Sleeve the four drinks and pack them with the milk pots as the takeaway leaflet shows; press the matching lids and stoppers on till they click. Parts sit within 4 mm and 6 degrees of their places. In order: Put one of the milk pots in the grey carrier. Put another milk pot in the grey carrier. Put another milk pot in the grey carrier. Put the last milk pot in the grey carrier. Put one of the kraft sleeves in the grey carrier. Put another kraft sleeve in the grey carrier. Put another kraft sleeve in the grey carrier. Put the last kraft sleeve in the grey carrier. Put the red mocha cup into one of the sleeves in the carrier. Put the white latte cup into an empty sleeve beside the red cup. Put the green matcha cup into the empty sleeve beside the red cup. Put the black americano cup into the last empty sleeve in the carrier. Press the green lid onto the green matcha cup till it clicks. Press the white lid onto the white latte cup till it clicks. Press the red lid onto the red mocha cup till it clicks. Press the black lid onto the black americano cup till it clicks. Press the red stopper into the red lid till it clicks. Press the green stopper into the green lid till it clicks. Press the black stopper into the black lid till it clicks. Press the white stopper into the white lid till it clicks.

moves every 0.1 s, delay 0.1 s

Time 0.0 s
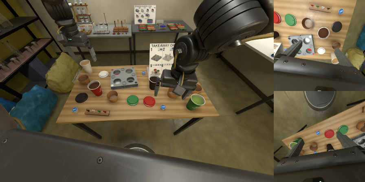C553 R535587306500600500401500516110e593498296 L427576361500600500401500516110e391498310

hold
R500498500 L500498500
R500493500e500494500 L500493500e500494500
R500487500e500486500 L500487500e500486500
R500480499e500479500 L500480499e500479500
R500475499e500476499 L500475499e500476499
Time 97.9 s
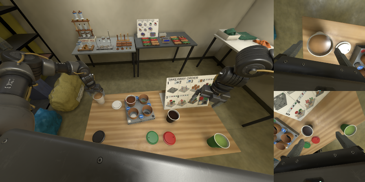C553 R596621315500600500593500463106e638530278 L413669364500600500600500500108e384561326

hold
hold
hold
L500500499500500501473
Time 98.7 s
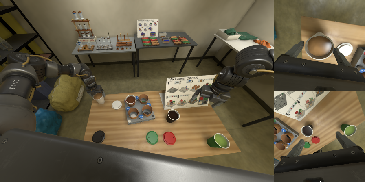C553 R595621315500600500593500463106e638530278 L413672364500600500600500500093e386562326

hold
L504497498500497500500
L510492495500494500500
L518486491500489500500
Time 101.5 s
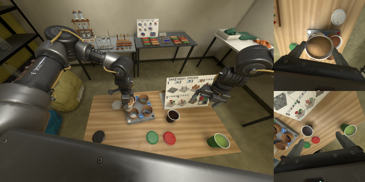C553 R595621315500600500593500463106e638530278 L486639328500600500493500600089e432546340

L521511489500487499500e528501499
L513509494500492500500e517500500
L505505497499496500500e506504500
L501500499e502499500
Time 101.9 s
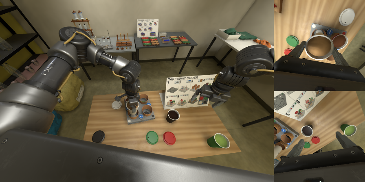C553 R595621315500600500593500463106e638530278 L492643325499600500480500598089e440546340

hold
hold
L499512500
L499526500
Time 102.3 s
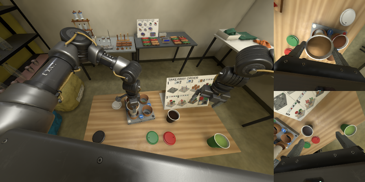C553 R596621315500600500593500463106e638530278 L492644325500600500480500598089e441546340

L498538500
L499542500
L499545500
L500542499e504531497
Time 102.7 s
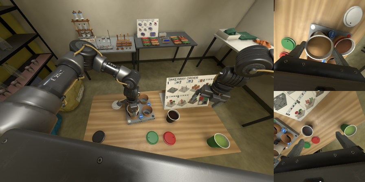C553 R596621315500600500593500463106e638530278 L491661325500600499480501598089e442561340

L500531499e504522497
L500519499501500500500e503513498
hold
L499502500
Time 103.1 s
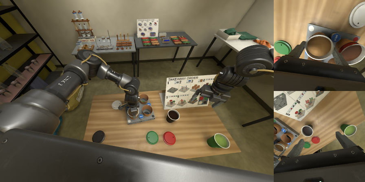C553 R595621315500600500593500463106e638530278 L491670325500600500479500598089e443567339

hold
hold
L500501500500500500519
hold
hold
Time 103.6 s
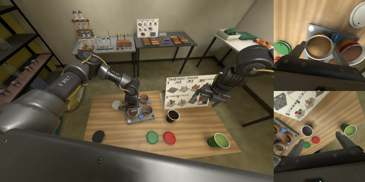C553 R595621315500600500593500463106e638530278 L491671325500600500480500598089e443568339

hold
hold
hold
R501500498 L500497500
